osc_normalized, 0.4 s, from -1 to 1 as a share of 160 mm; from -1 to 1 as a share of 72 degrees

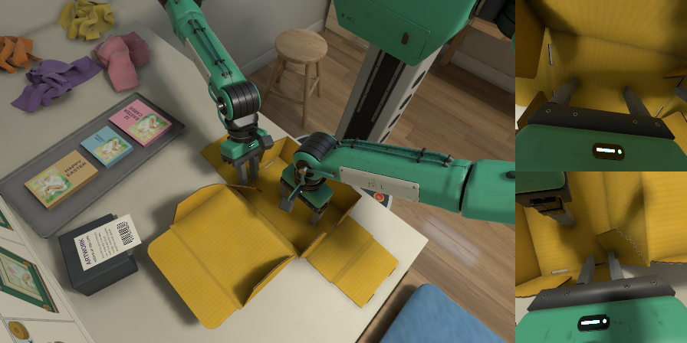R 534 -10 34, 16 35 -92, 99 -1 16, 26. L 490 122 15, 1 0 -100, -1 -100 0, 89. Base. Camera 842 288 710, -42 -37 -83, -71 70 5

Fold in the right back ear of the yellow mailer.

[0.101, 0.142, 0.001, -0.003, -0.006, 0.001, 0.52, 0.000, 0.003, 0.000, 0.000, 0.000, 0.000, -0.63, 0.000, 0.000, 0.000]
